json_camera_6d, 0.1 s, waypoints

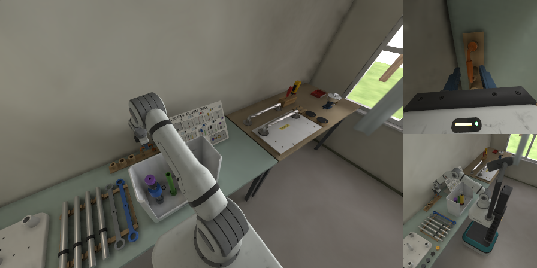R -372 72 984, -10 58 81, 51 73 -45, 42. Base. Head -32 45. Camera 848, 0 -71 -71
{"arm": {"position": [-0.372, 0.072, 0.984], "rotation": [0.853, -0.369, 0.370, 0.512, 0.729, -0.454], "gripper": 0.042}, "base": [0.000, 0.000, 0.000], "head": [-0.555, 0.784]}

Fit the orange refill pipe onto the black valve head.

{"arm": {"position": [-0.374, 0.083, 0.999], "rotation": [0.855, -0.365, 0.369, 0.509, 0.732, -0.453], "gripper": 0.042}, "base": [0.000, 0.000, 0.000], "head": [-0.553, 0.784]}
